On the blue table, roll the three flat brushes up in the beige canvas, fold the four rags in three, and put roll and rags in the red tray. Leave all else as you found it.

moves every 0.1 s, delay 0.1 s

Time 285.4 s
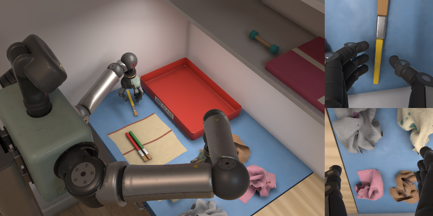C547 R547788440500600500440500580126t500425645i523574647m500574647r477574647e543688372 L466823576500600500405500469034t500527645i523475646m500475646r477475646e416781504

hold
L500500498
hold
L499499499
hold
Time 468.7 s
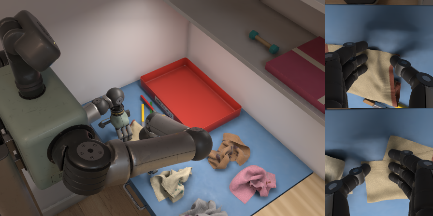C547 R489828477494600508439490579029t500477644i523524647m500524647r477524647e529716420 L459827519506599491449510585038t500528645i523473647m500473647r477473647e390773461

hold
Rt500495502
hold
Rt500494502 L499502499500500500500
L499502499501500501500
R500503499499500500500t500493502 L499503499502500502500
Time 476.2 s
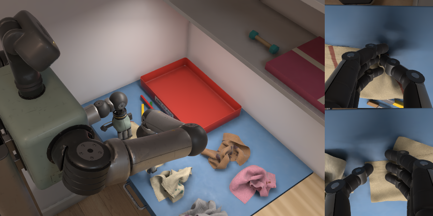C547 R489829477498600503438497579021t500481643i523520646m500520646r477519646e526717424 L460828516502600496449504586000t500510645i523505643m500494648r477503644e385774466

R499502500502500502500t500491502m500505501r500507501
Rt500491501r500503500
R500502499502500501500t500491502m500501500
R500501499502500502500t500491502
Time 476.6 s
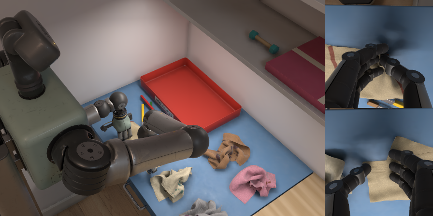C547 R488829478496600505438494579031t500477644i523525647m500525647r477526647e527717423 L460828516502600496449504586000t500510645i523505643m500494648r477503644e385774466

R500501499t500491502
Rt500491502
Rt500491502
hold
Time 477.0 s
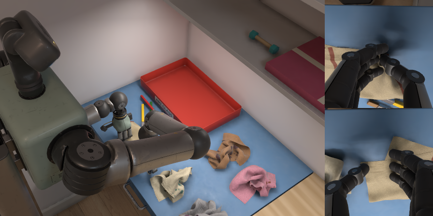C547 R488828478495600506439492579034t500474644i523525647m500525647r477525646e528717422 L460828516502600496449504586000t500510645i523505643m500494648r477503644e385774466

hold
Rt500492502
R500503498499500499500
R500504498498500499500t500492502
R500504498498500498500t500492502
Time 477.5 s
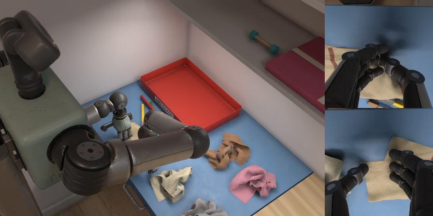C547 R488828478496600505439494579035t500473645i523525647m500525647r477525646e527717423 L460828516502600496449504586000t500510645i523505643m500494648r477503644e385774466

R500503497498501498500
R501503497498501499500
R501504498498500499500
hold
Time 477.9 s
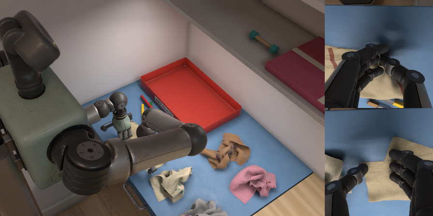C547 R488828478499600502439498579035t500473645i523525647m500525647r477525646e525717426 L460828516502600496449504586000t500510645i523505643m500494648r477503644e385774466

R501503497
R501503497
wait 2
Rt500501501i500497500m500497500r500497500
R500503498t500504500i500495500m500495500r500495500
Rt500505500
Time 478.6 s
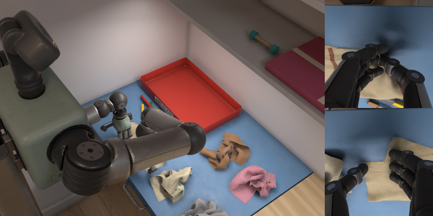C547 R488828478499600501439499579033t500474645i523524647m500524647r477524646e525717426 L460828516502600496449504586000t500510645i523505643m500494648r477503644e385774466

R499503500t500505500i500495500m500495500r500495500
Rt500505500i500495500m500495500r500495500
R499503500t500505500i500495500m500494500r500495500
R499503500t500504500i500495500m500494500r500495500
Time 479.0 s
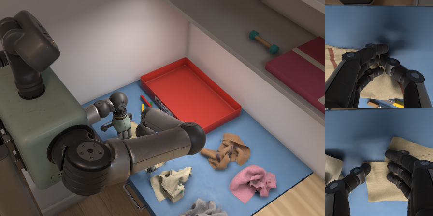C547 R488828478499600501439498579025t500479645i523518647m500521647r477519647e525717426 L460828516502600496449504586000t500510645i523505643m500494648r477503644e385774466

R499503500t500504500i500495500m500494500r500495500
Rt500504501i500495500m500494500r500495500
R500503499500500500500t500504501i500495500m500494500r500495500
R500504499t500504500i500495500m500499499r500495500
